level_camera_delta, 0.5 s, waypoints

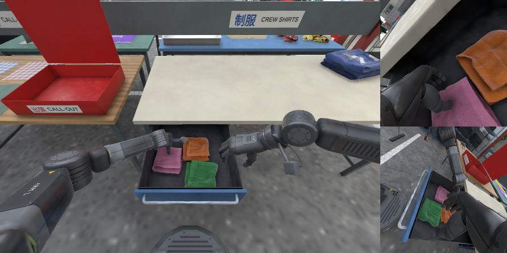R 155 464 248, -1 100 0, -97 -1 26, 53, tips 15 13 124, 21 81 125, 4 81 125, -12 82 122, -27 84 109. L -116 703 467, -1 100 -6, 0 -6 -100, 53, tips 15 -13 125, 21 -81 125, 4 -81 125, -12 -81 122, -28 -83 109. Base. Head 0 45. Camera 1361, 0 75 66, 100 0 0

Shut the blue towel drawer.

R500500500500499500501t500500500i500500500m500501500r500500500l500500500 L500499503500500500501t500500500i500499500m500500500r500500500l499500500 B500499500
